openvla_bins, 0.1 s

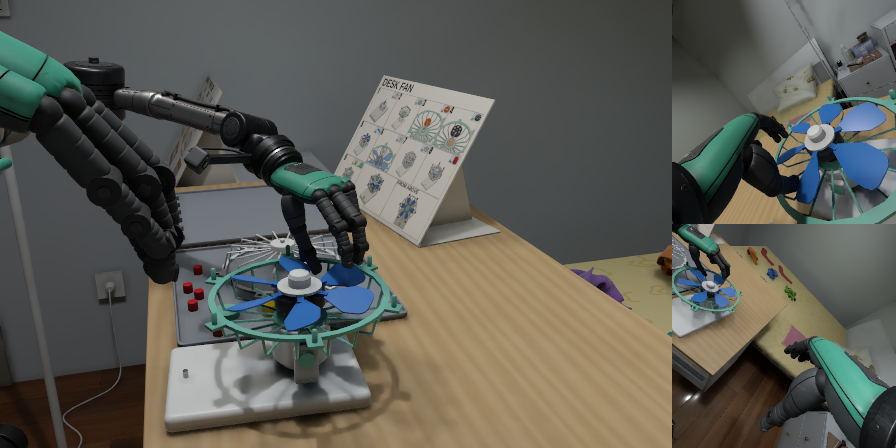R -149 20 299, 1 94 34, 92 -14 37, 96, tips 15 -12 123, 21 106 124, 4 106 125, -13 107 122, -28 104 102. L -6 44 758, 30 95 1, -61 19 76, 60, tips 13 -10 124, 23 -85 125, 7 -85 125, -10 -40 66, -21 -39 59. Base. Camera 442, -1 -94 -34

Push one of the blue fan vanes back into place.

128 128 128 128 128 128 255 128 128 128 128 128 128 128 128 128 128 128 128 128 128 128 127 128 128 128 128 128 168 128 128 128 128 128 128 128 128 128 128 128 128 128 128 128 128 128 128
